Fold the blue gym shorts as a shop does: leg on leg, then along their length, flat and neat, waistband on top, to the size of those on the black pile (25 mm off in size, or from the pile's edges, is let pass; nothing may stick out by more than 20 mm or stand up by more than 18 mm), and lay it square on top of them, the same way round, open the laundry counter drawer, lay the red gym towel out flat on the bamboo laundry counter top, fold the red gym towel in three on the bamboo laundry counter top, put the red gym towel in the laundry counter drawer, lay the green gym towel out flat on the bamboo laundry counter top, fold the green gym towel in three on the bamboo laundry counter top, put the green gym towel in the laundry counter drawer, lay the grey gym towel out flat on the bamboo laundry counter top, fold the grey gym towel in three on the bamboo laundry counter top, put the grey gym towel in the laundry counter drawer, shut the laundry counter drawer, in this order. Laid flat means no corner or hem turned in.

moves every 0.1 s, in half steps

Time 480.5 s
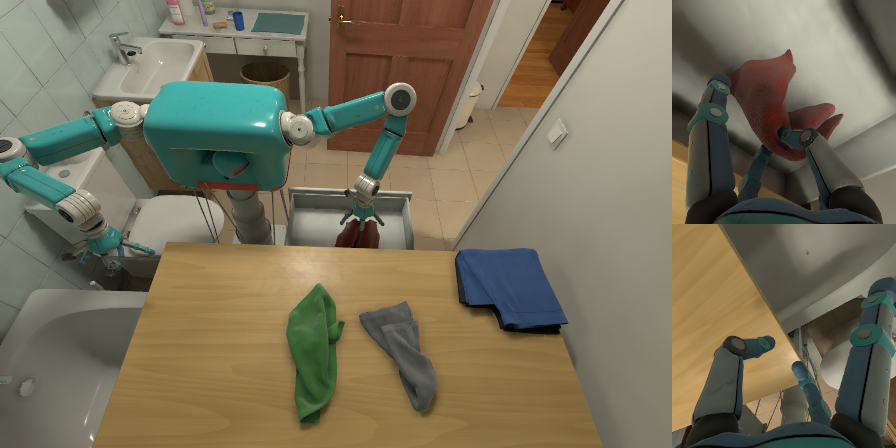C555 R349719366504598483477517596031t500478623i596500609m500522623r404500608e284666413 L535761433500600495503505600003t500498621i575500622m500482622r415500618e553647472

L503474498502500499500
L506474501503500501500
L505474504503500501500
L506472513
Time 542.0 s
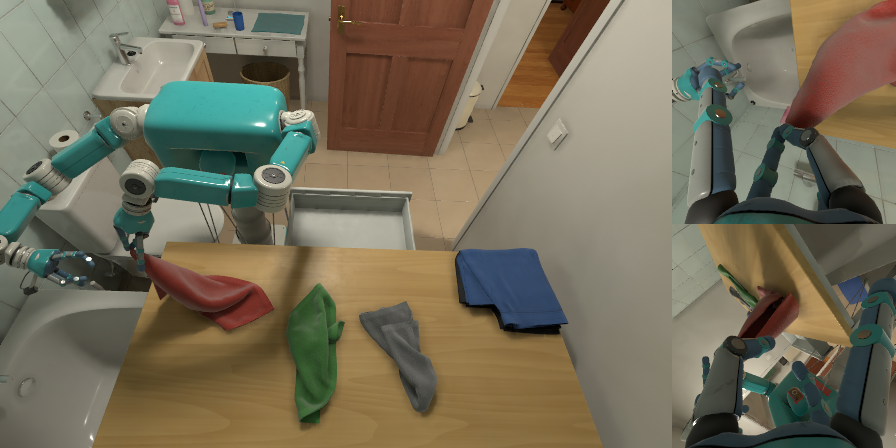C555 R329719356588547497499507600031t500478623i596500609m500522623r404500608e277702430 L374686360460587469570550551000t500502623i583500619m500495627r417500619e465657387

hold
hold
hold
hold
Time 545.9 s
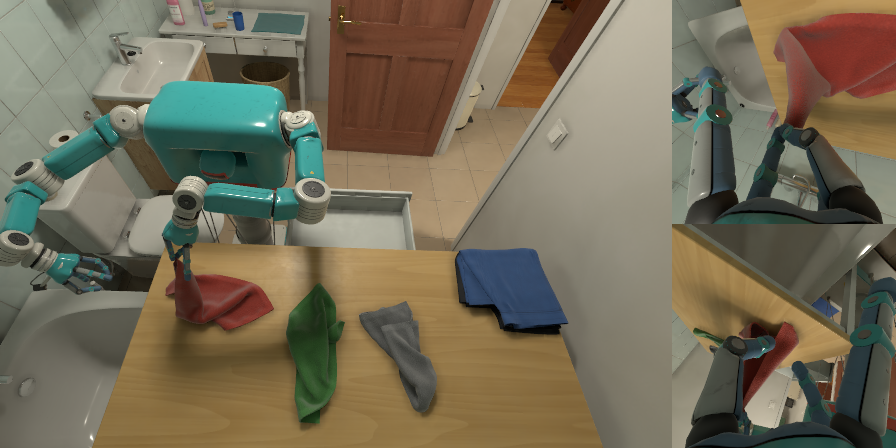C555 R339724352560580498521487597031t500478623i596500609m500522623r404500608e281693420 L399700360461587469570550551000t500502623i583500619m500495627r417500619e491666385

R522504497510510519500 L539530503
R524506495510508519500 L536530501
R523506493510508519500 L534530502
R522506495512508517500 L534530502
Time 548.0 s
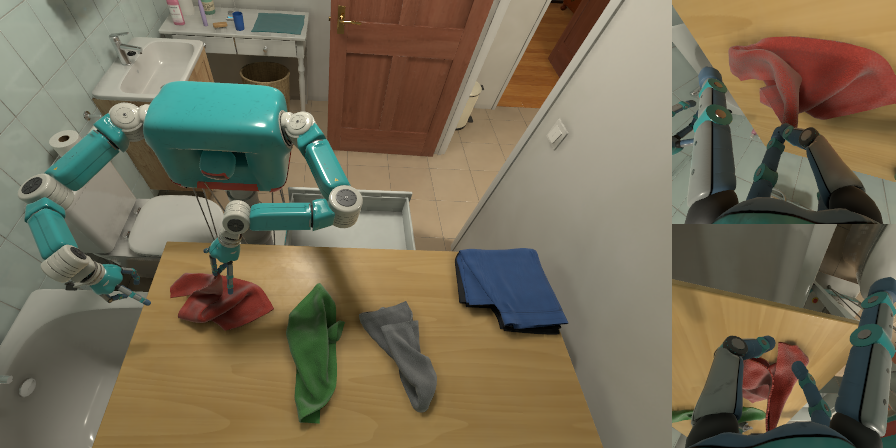C555 R358732350520597512550479584031t500478623i596500609m500522623r404500608e301687400 L420721360461587469570550551000t500502623i583500619m500495627r417500619e512679391

R546518514498510512500
R546522514498510514500
R546526514498512514500
R544528513498512514500
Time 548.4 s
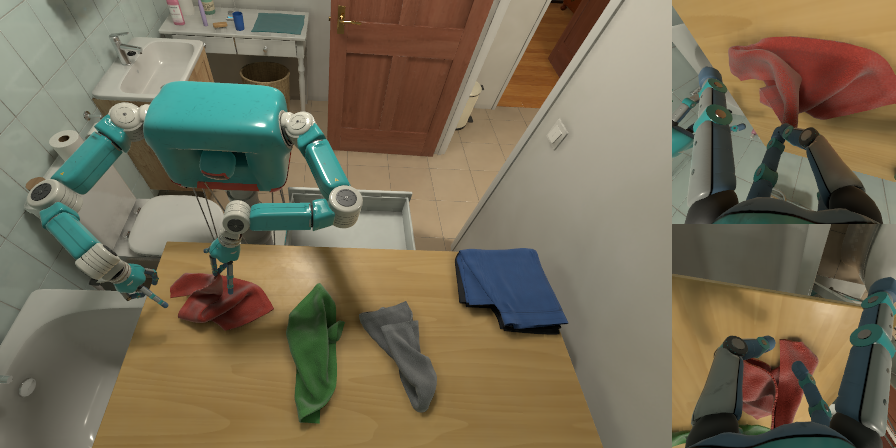C555 R368738352511599509559486580031t500478623i596500609m500522623r404500608e307689397 L420721360461587469570550551000t500502623i583500619m500495627r417500619e512679391

R540532511498510512500
R533534508499506506500
R529536506
R525536505500500500500
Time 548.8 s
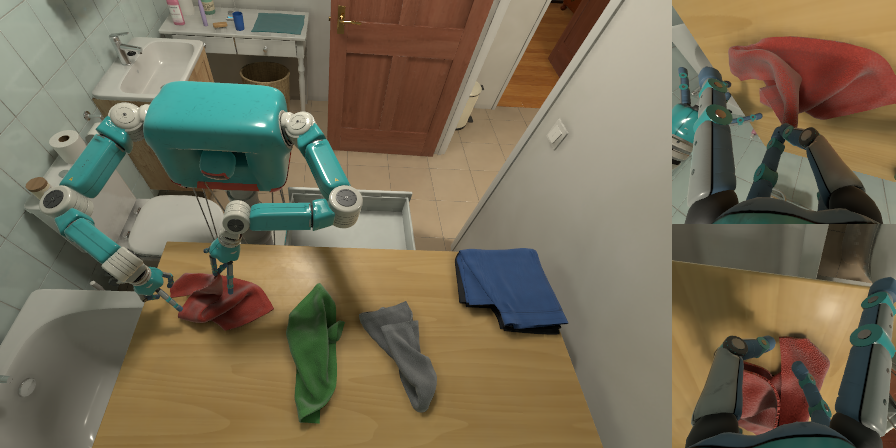C555 R375746354507599508562490577031t500478623i596500609m500522623r404500608e314693395 L420721360461587469570550551000t500502623i583500619m500495627r417500619e512679391

R519530504
R510516503
R502504502
hold
hold
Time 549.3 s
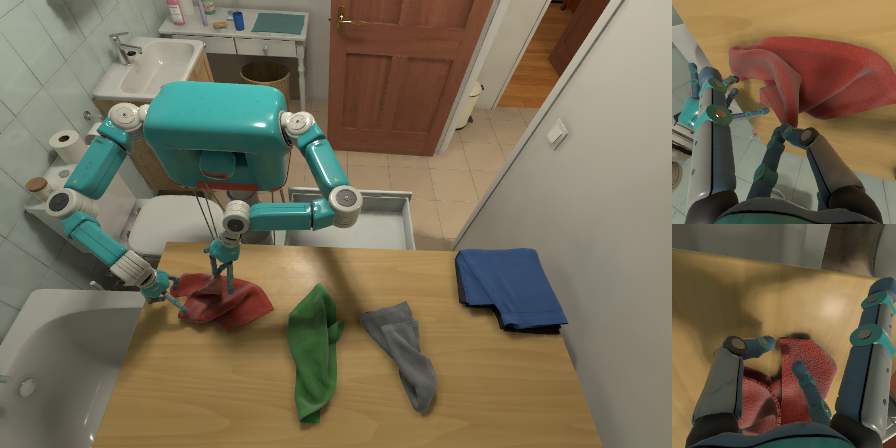C555 R377750354506599508562490577031t500478623i596500609m500522623r404500608e316695395 L420721360461587469570550551000t500502623i583500619m500495627r417500619e512679391

R501506504
R501516504
R501520504
R500518502
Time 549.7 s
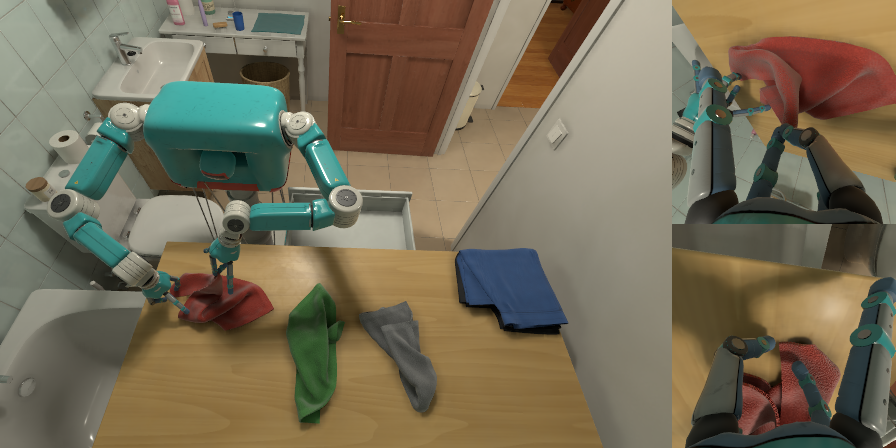C555 R377753354506599508562490577031t500478623i596500609m500522623r404500608e316697395 L420721360461587469570550551000t500502623i583500619m500495627r417500619e512679391

R500510502
hold
hold
hold
R498500502
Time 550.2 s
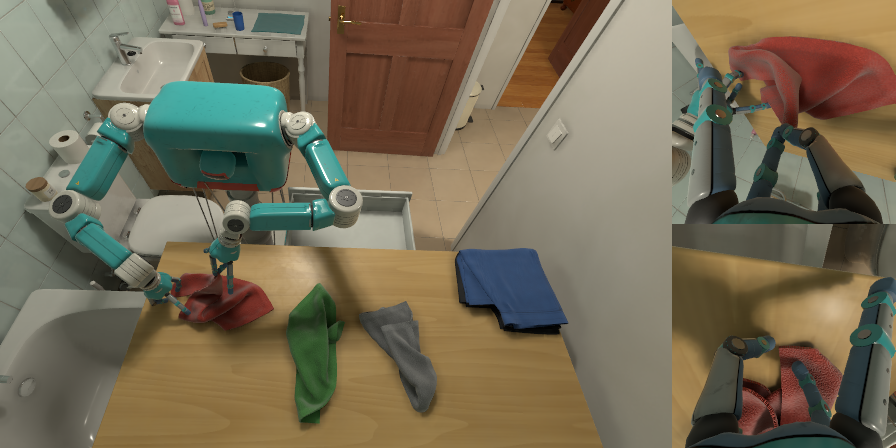C555 R377755354507599508562490578031t500478623i596500609m500522623r404500608e316698396 L420721360461587469570550551000t500502623i583500619m500495627r417500619e512679391

R500502502
R500502502
R500504502
hold
L500498502
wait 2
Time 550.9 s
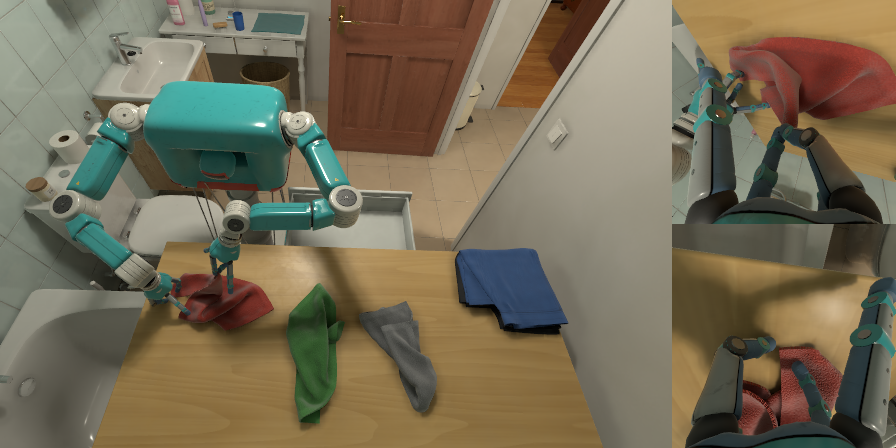C555 R377755354506600507562490577029t500479623i596500609m500522623r404500608e316698396 L420721361461587469570550551000t500502623i583500619m500495627r417500619e512679391

Rt500499501
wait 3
Rm500499500
hold
Rt500498502
hold
Rt500503501m500495500
Rt500505500
R501502504t500506500m500494500
Rt500506500m500494500
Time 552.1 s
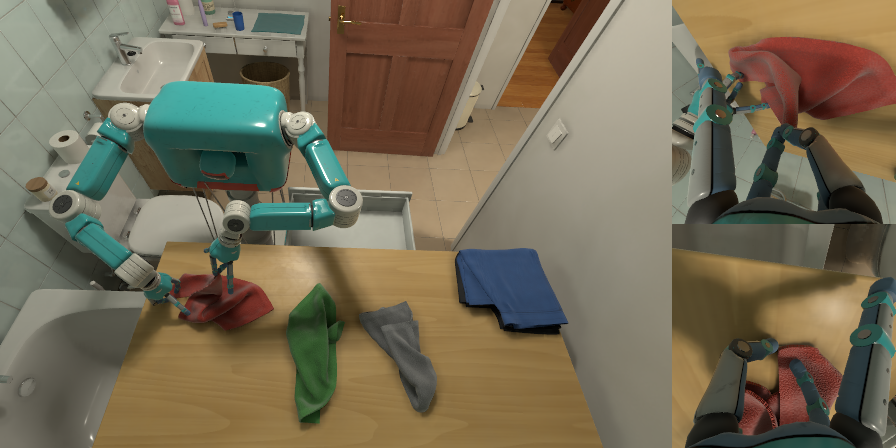C555 R377755354506600507562490578021t500483623i596500609m500518623r404500608e316698396 L420722361461587469570550551000t500502623i583500619m500495627r417500619e513679391

R501502504t500505500m500494500
Rt500505500m500494500
Rt500505500m500494500
R500504502t500505500m500494500
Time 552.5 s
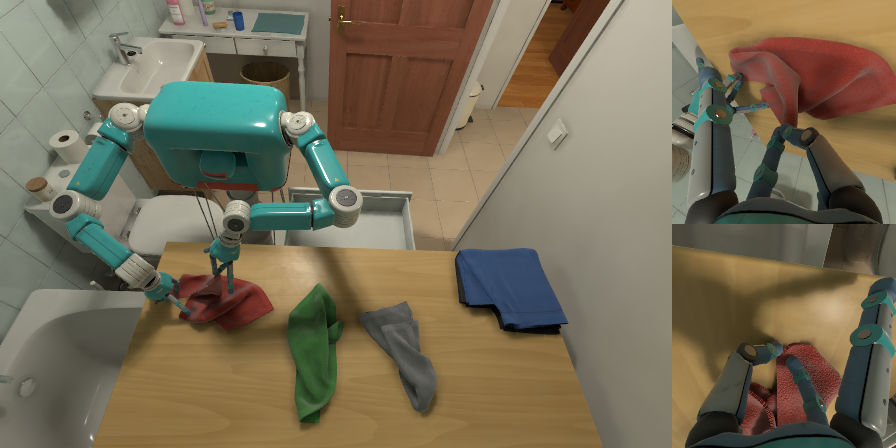C555 R377755355507599508562490578010t500489623i596500609m500512624r404500608e316698396 L420721361461587469570550551000t500502623i583500619m500495627r417500619e513679391

Rt500505500m500494500
Rt500506500m500499500
Rt500506499m500500499
R496504501t500507499
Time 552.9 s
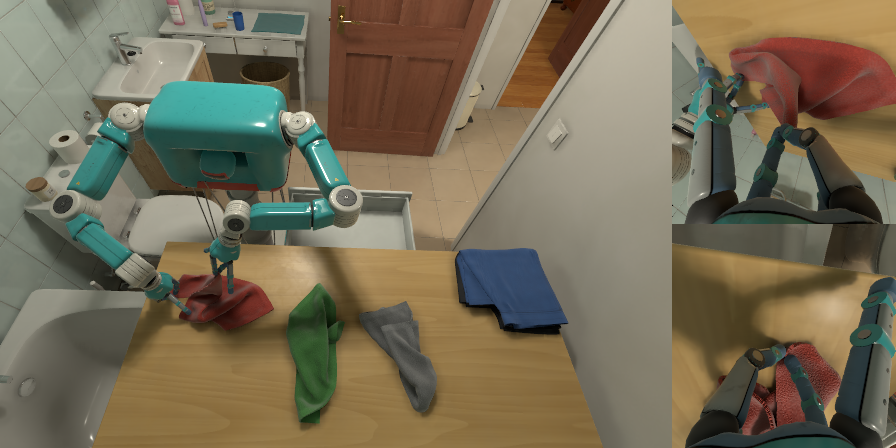C555 R377755355507599508562489578003t500494624i596500609m500510624r404500608e317698396 L420721361461587469570550551000t500502623i583500619m500495627r417500619e513679391

Rt500506499m500497499
R498502502t500509494i499500501m500485492r502500502
Rt500517487i496500503m500473483r503500503
Rt500523481i494500505m500465473r505500504
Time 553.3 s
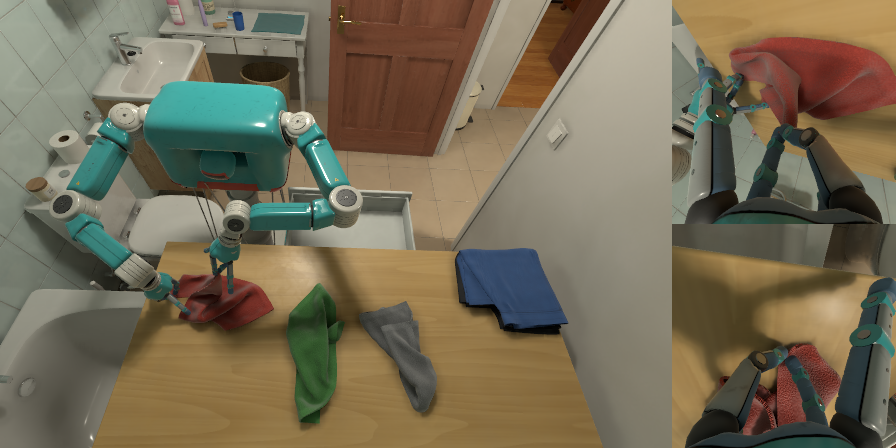C555 R377755354507599508562489578001t500496624i595500610m500511623r405500609e316698396 L420721361461587469570550551000t500502623i583500619m500495627r417500619e513679391

Rm500467475r505500504
Rt500523483i495500504r505500504
R500504502i495500504r505500504
Ri494500504r506500504
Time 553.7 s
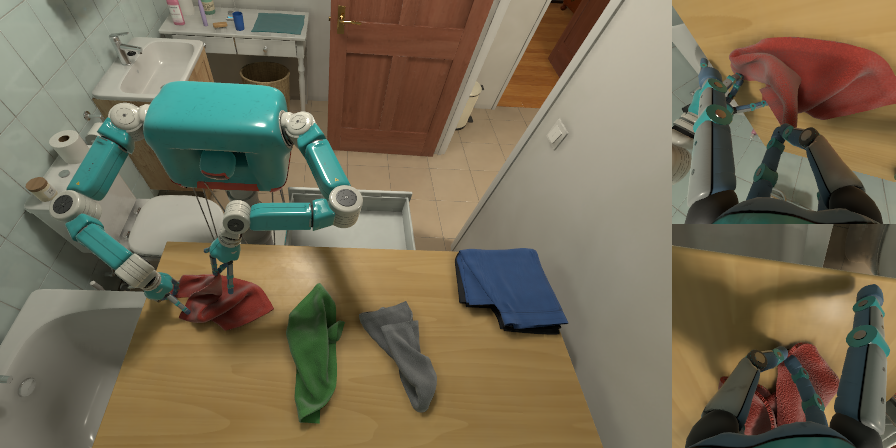C555 R377756354507599508562490578000t500497623i589500615m500510623r410500614e317698396 L420721361461587469570550551000t500502623i583500619m500495627r417500619e513679391

Ri494500504r506500504
Ri497500502r506500504
R498502502i496500502r506500503
Rr506500503
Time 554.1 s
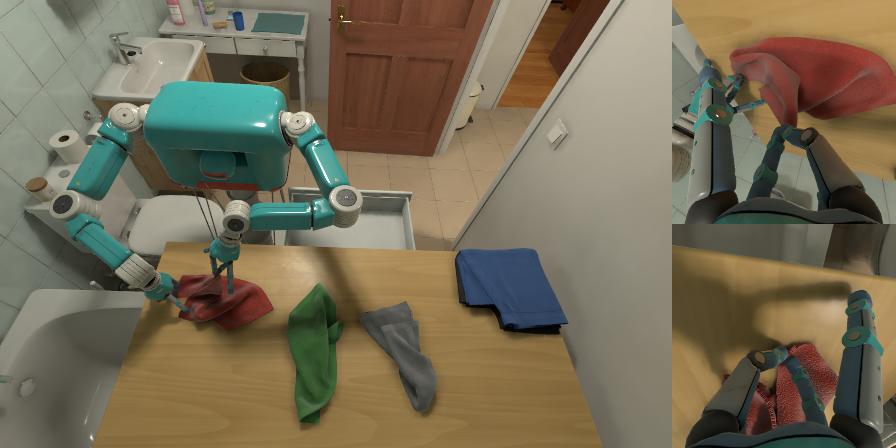C555 R377755354507599508562490578000t500497623i583500619m500510623r417500618e316698396 L420721361461587469570550551000t500502623i583500619m500495627r417500619e513679391

Rr506500503
R498504502i496500502r506500503
Ri496500502
Ri496500502r505500503
Ri497500501
Rr505500502
Ri498500501r504500502
hold
Rr504500502
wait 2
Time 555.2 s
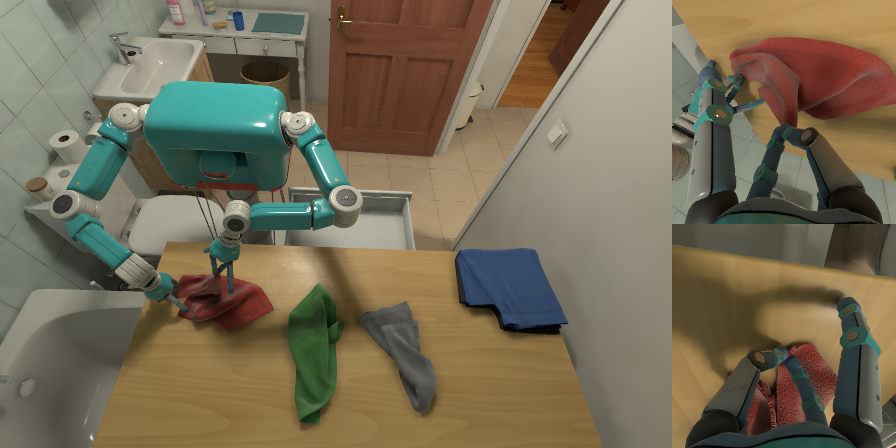C555 R377756354507599508562490578000t500497623i575500622m500510623r421500620e316698396 L420721361461587469570550551000t500501623i583500619m500495627r417500619e513679391

E504491
E514470
E527446
E533433
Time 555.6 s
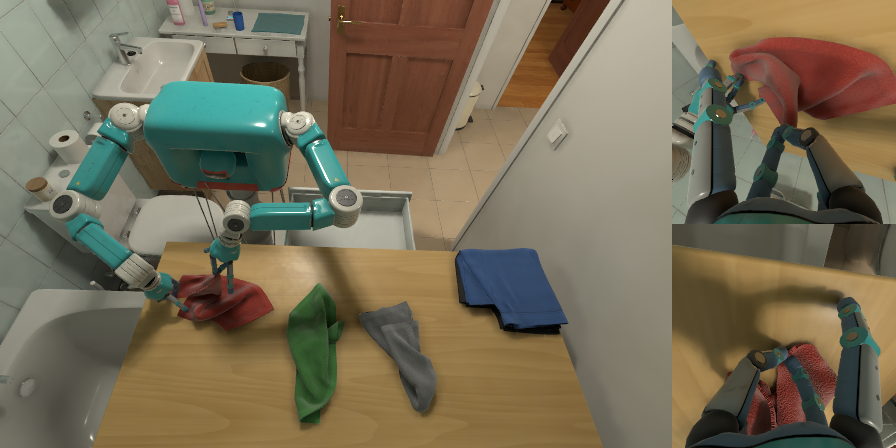C555 R377756354507599508562490578000t500497623i575500622m500510623r421500620e316698396 L420721361461587469570550551000t500501623i583500619m500495627r417500619e513679391

E528443
hold
hold
hold
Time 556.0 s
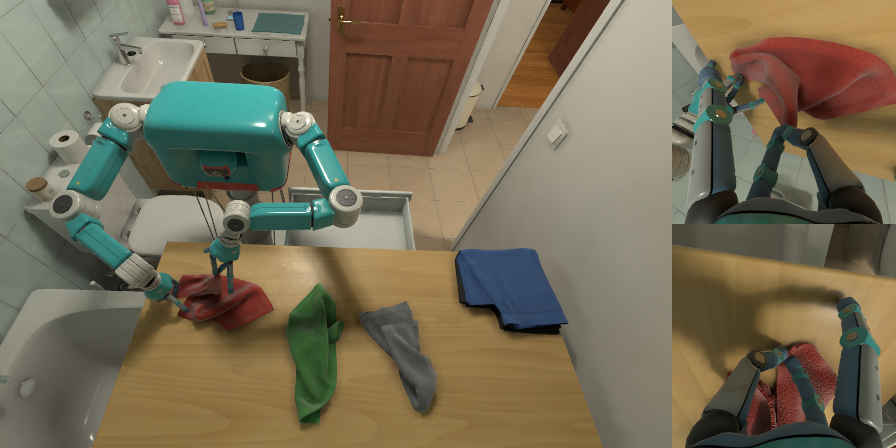C555 R377756354507599508562490578000t500497623i575500622m500510623r421500620e316698396 L420721361461587469570550551000t500501623i583500619m500495627r417500619e513679391

hold
hold
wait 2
R500486502 L506494498
R500470502 L510490496
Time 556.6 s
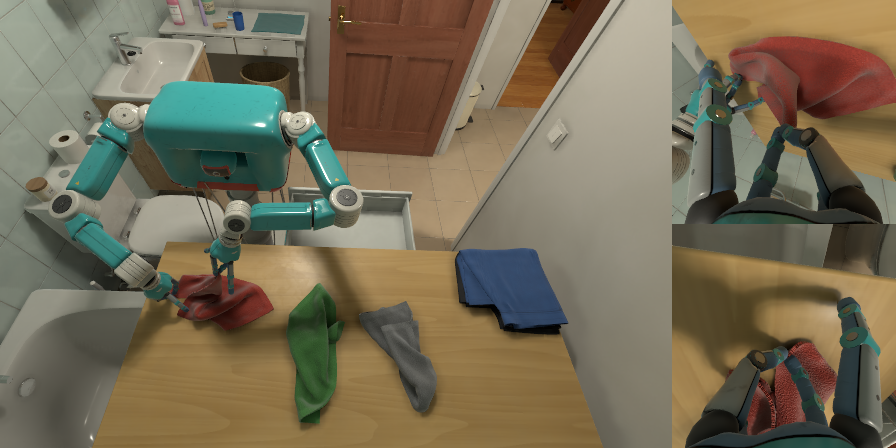C555 R377754354507599508562490578000t500497623i575500622m500510623r423500621e316698396 L421721360461587469570550551000t500501623i583500619m500495627r417500619e513679391

R500458500 L514488496
R502456502500498500500 L516488496
R502454502496492498500 L516488496
R502454500492488496500 L518488494500496500500
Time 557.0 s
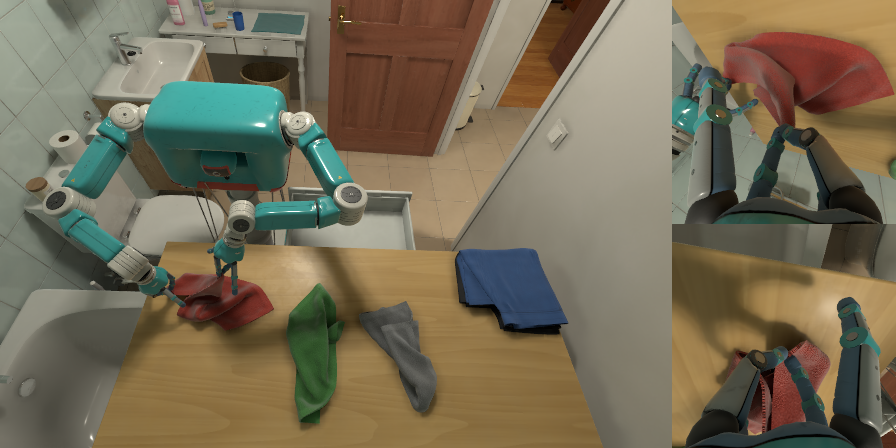C555 R377745354508600506559491580000t500497623i575500622m500510623r425500622e315694395 L424719359461587469570550551000t500501623i583500619m500495627r417500619e516678392

R502454500490484496500 L522486494498494500500
R504454500488480496500 L524486495498494500500
R504454500486476494500 L526486493500494500500
R504452500486476494500 L526488493500494500500
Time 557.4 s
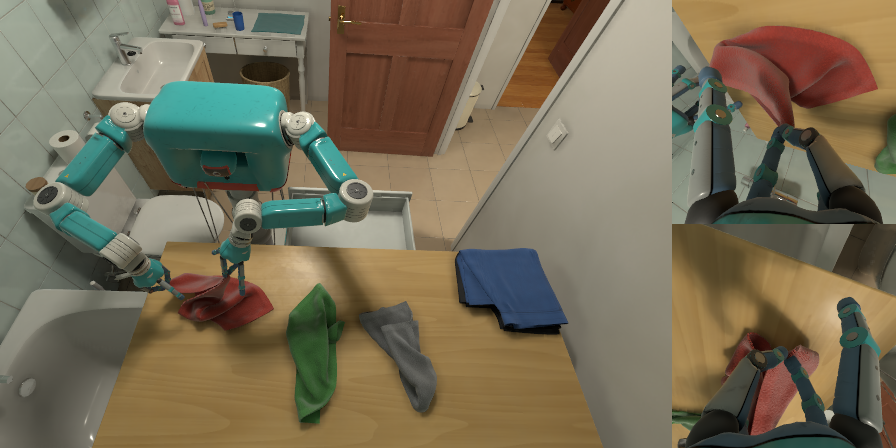C555 R378735354511599498545496589000t500497623i575500622m500510623r425500622e312689395 L430716357462586467567550554000t500501623i583500619m500495627r417500619e519676394

R504452500486476494500 L526486493500494500500
R504452498486476492500 L526484493500494500500
R506450498486476492500 L526482491498492498500
R506448498484476494500 L522480488498492498500
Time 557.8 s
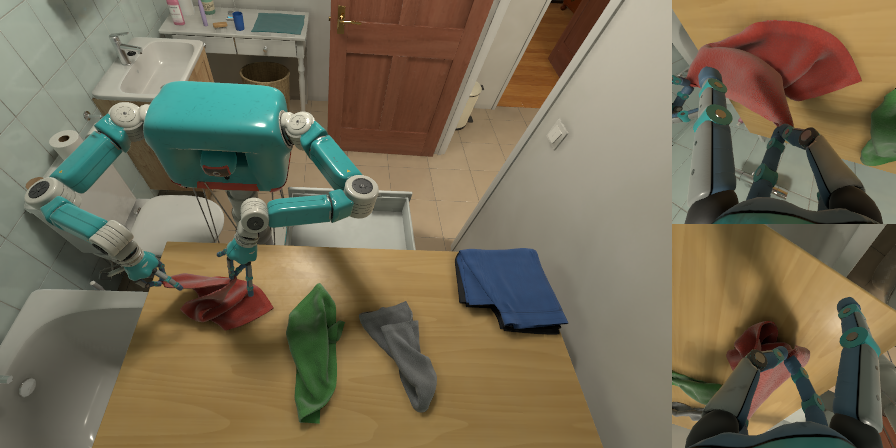C555 R379725353518598490529504596000t500497623i575500622m500510623r425500622e309685396 L435714354465586464565550557000t500501623i583500619m500495627r417500619e523674396

R506444496482476494500 L520476488498492502500
R506442494482478496500 L518472486496492504500
R506438492480480500500 L516466484496492504500
R506438490478482502500 L514458482494492504500
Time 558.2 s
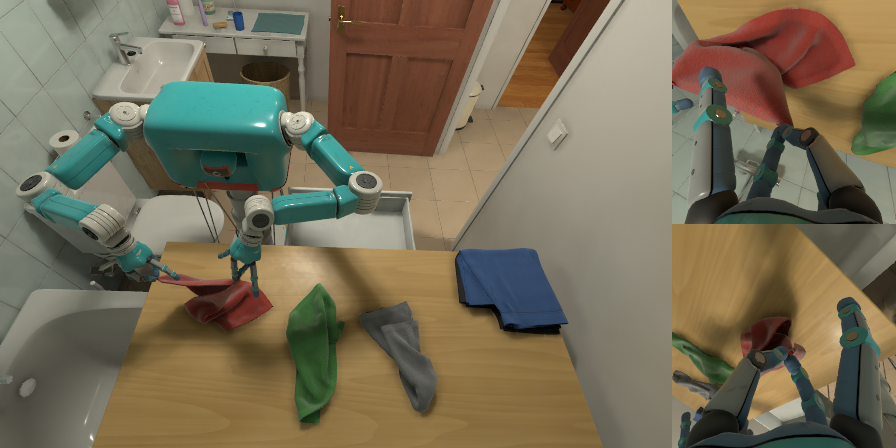C555 R381712351522595479513518598000t500496623i575500622m500510623r425500622e307680396 L439707351465585460560553560000t500501623i583500619m500495627r417500619e525671398

R508434484476482501500 L512450480494492506500
R508432482476482501500 L512446478494492506500
R506432480476482501500 L513442476492490506500
R506434478476482499500 L511438474492490506500
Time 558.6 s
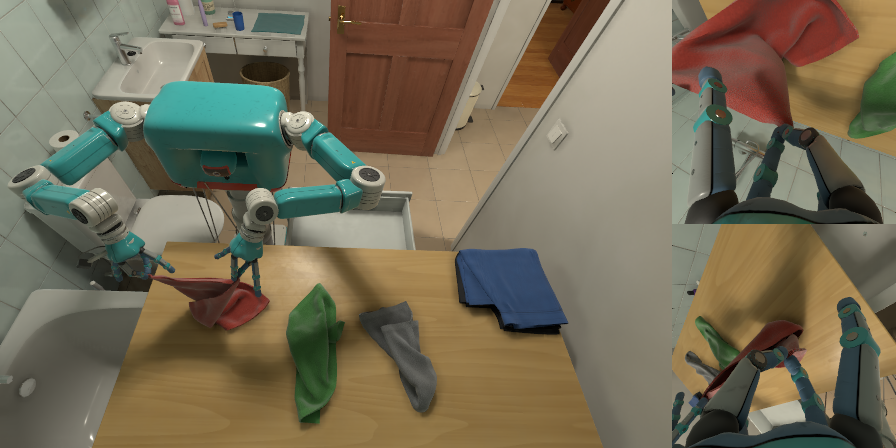C555 R383698346525590466499536593000t500496624i575500622m500509623r425500622e307673396 L442696345464581453553559561000t500501623i583500619m500495628r417500619e526667399

R505434476476482499500 L511438474494492506500m500541468
R505434476476482501500 L509438474494492506500
R503436476476484501500 L507440474494492506500
R501436476478486502500 L503440474492492506500
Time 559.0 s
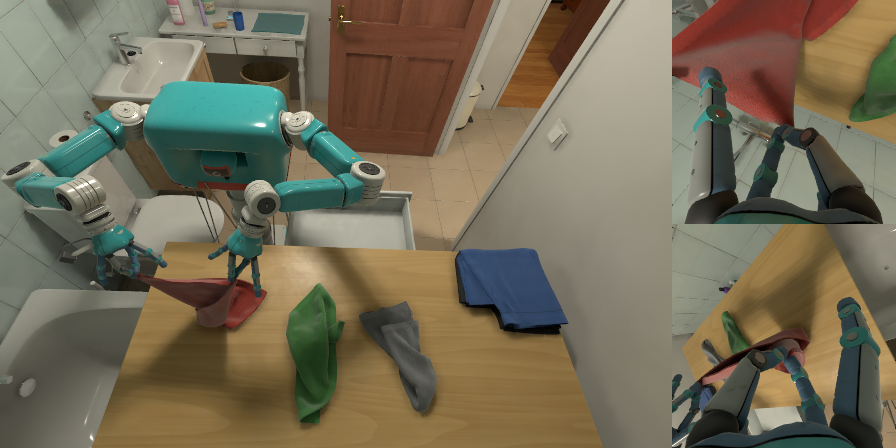C555 R384684340530583454487552585000t500496624i575500622m500509623r425500622e307668396 L444683339463577448547564561000t500501623i583500619m500495628r417500619e526662399

R499438474482490502500 L503444472492494506500
R499440474484496502500 L503444472492494506500
R501442474486498502500 L503446472492494506500
R501442474486498502500 L503444472492494504500
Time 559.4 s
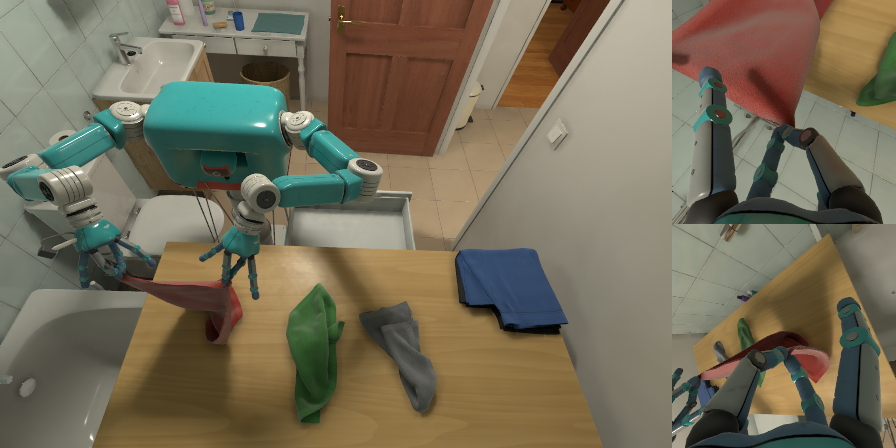C555 R384671333531578445483561578000t500496624i575500622m500509623r425500622e309662395 L444671332462572442542569559000t500501623i583500619m500494628r417500619e523658398

R499442474486498502500 L503446472494494504500
R499444472486496502500 L503446472494494506500
R499446472486496502500 L501446472492496506500
R499448472486498502500 L503448472492496504500
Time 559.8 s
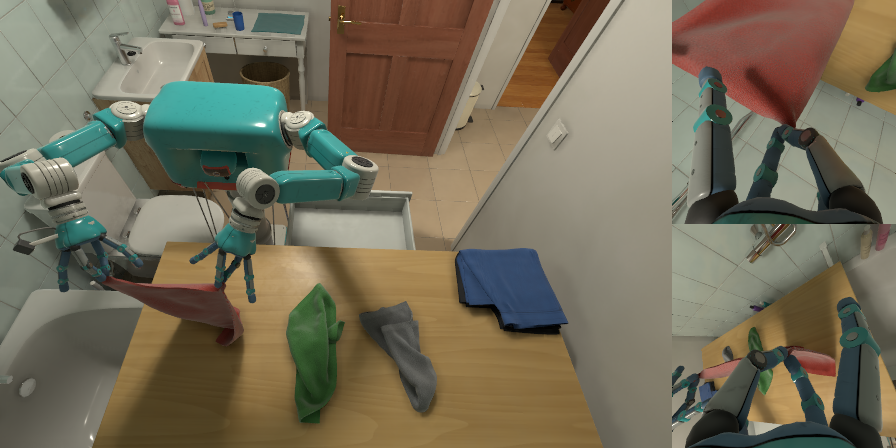C555 R383660327531572438481568570000t500496624i575500622m500509623r425500622e313657395 L444660325462568437537574557000t500501623i583500619m500494628r417500619e519655397

R499450472486498502500 L503448472492494504500
R499450472486498502500 L501450472494494506500
R497452472488498502500 L501452472494496506500
R497454472488498502500 L501454472494496504500
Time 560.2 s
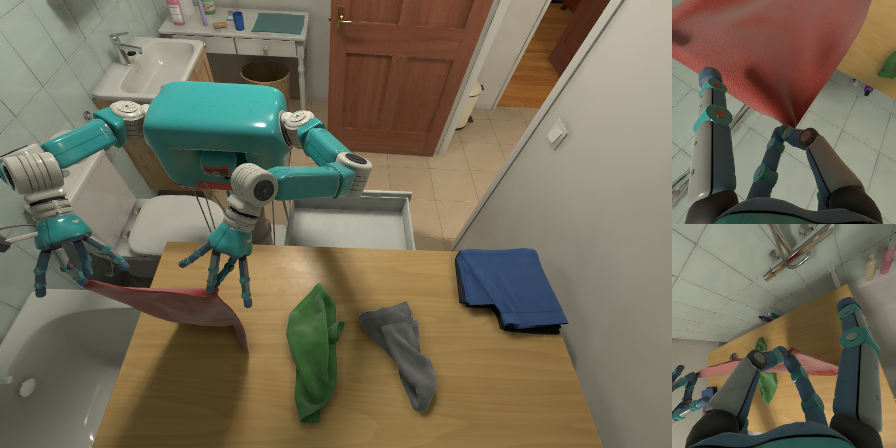C555 R383650320532567432479574563000t500496624i575500622m500509623r425500622e317652394 L445650318462563433532577555000t500500622i583500619m500494628r417500619e515651395

R499458472488498502500 L501454474494494504500
R497460474490498502500 L501456476494494504500
R497462474490498502500 L501458476494496504500
R497462476490498500500 L500460478494496504500
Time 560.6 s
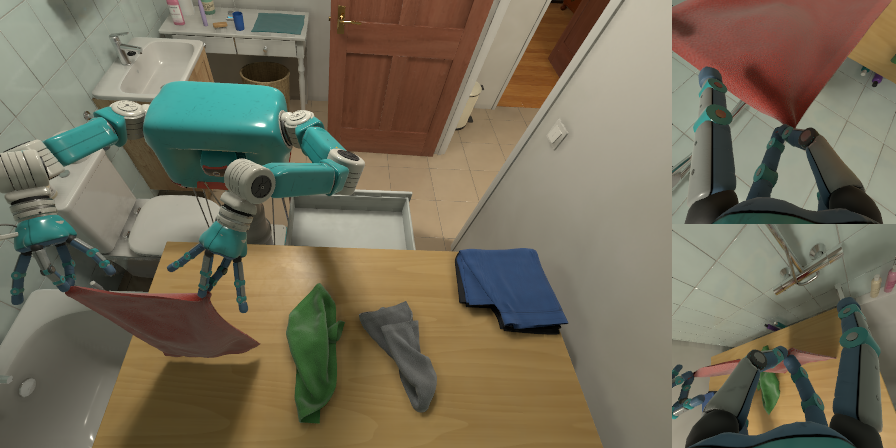C555 R383642313532562428477579557000t500496624i575500622m500509623r425500622e321649394 L445641312463560429528580553000t500501623i583500619m500494628r417500619e509647394

R496464478490500500500 L500462478494496502500
R496470480492500502500 L500464482494496502500
R498482488494500502500 L500478490
hold
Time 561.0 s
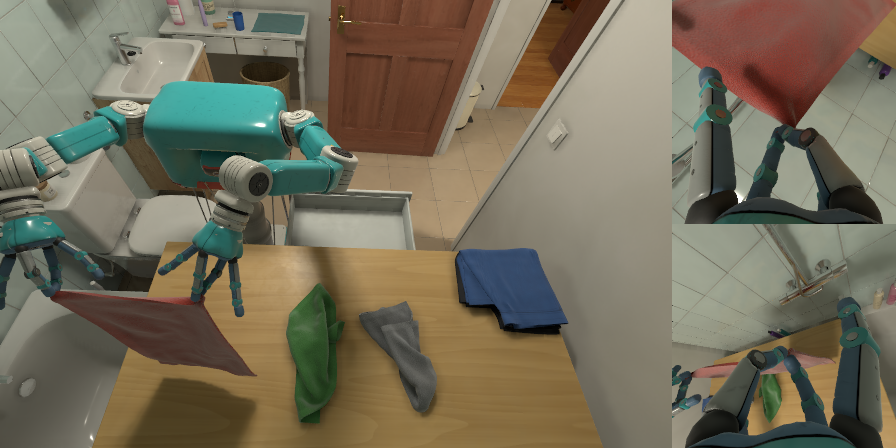C555 R382637309532558425476582553000t500496624i575500622m500509623r425500622e324646394 L445635308463557427526582551000t500501623i583500619m500494628r417500619e505644393

hold
hold
hold
hold
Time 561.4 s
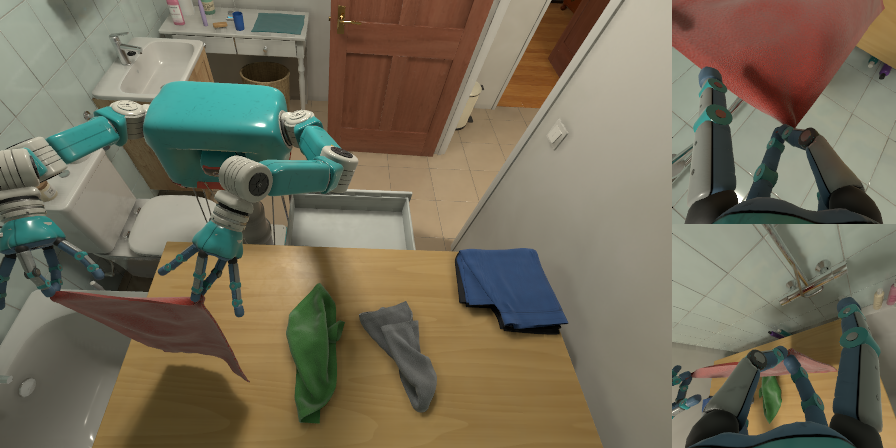C555 R382637309532558425477582553000t500496624i575500622m500509623r425500622e324646394 L444636308463557427526582551000t500501623i583500619m500494628r417500619e505644393

hold
hold
hold
hold
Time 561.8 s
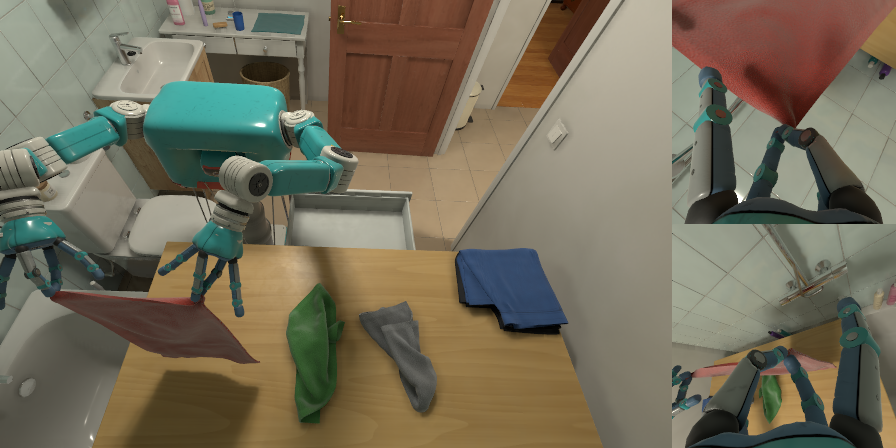C555 R382637309532558425477582553000t500496624i575500622m500509623r425500622e324646394 L444636308463557427526582551000t500501623i583500619m500494628r417500619e505644393

hold
hold
hold
hold
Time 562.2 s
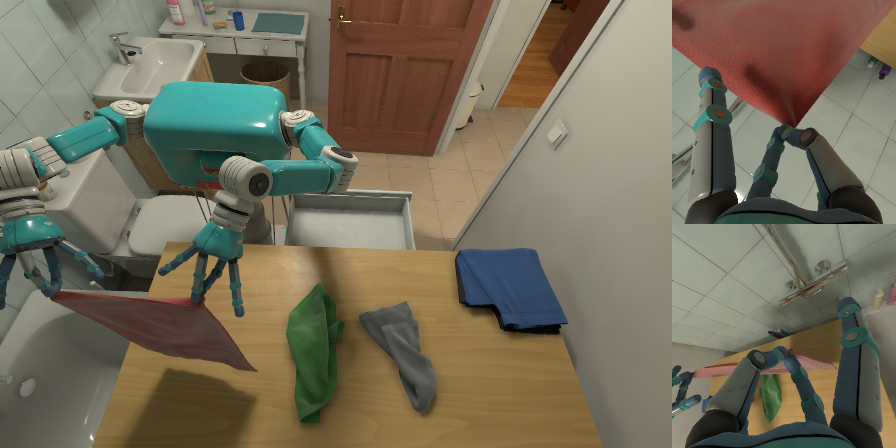C555 R382637309532558425477582553000t500496624i575500622m500509623r425500622e324646394 L445636308463557427526582551000t500501623i583500619m500494628r417500619e505644393

hold
hold
hold
hold
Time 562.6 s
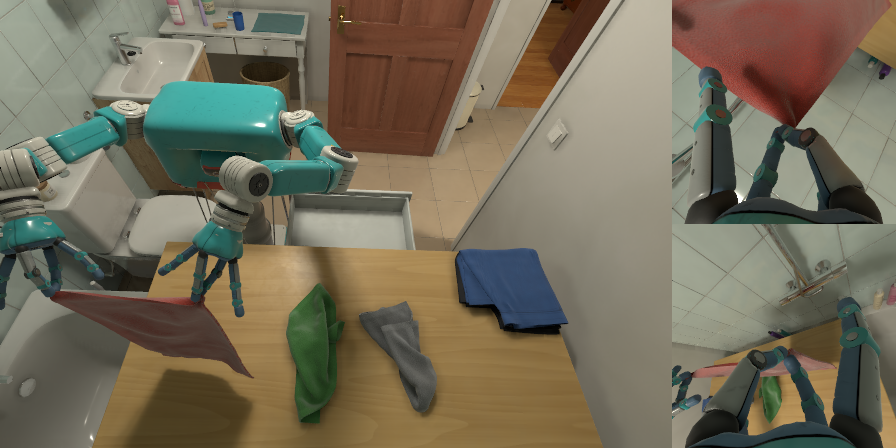C555 R382637309532558425477582553000t500496624i575500622m500509623r425500622e324646394 L445636308463557427526582551000t500501623i583500619m500494628r417500619e505644393

hold
hold
hold
hold
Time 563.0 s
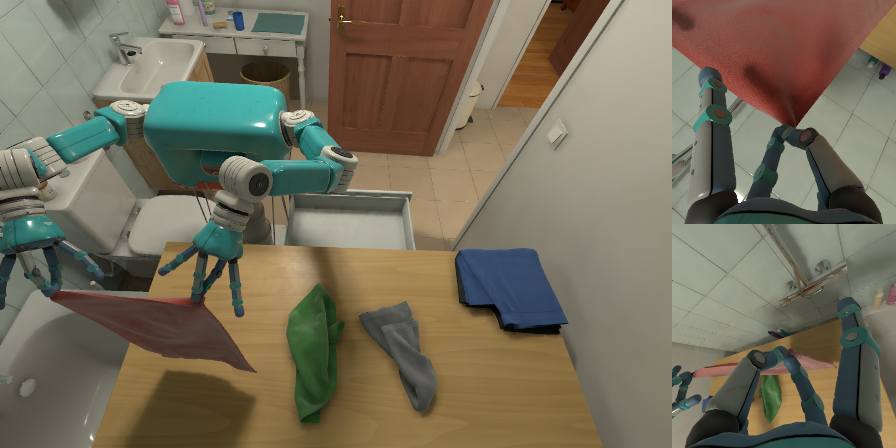C555 R382637309532558425477582553000t500496624i575500622m500509623r425500622e324646394 L445636308463557427526582551000t500501623i583500619m500494628r417500619e505644393

hold
hold
hold
hold
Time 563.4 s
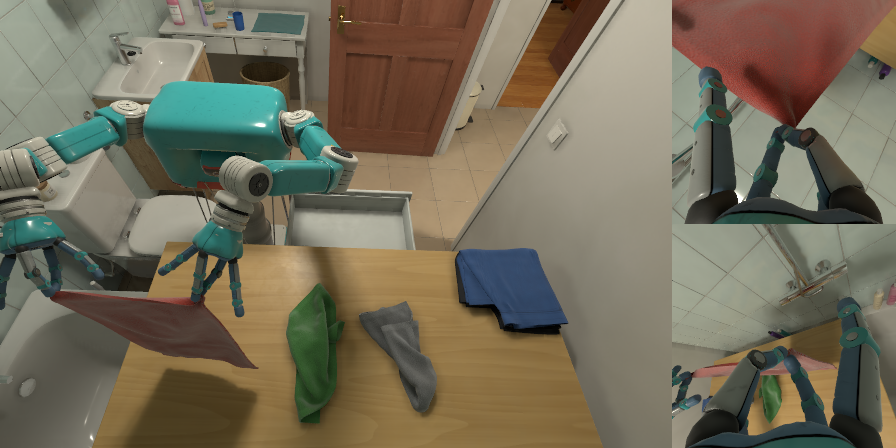C555 R382637309532558425477582553000t500496624i575500622m500509623r425500622e324646394 L444636308463557427526582551000t500501623i583500619m500494628r417500619e505644393

hold
hold
hold
hold
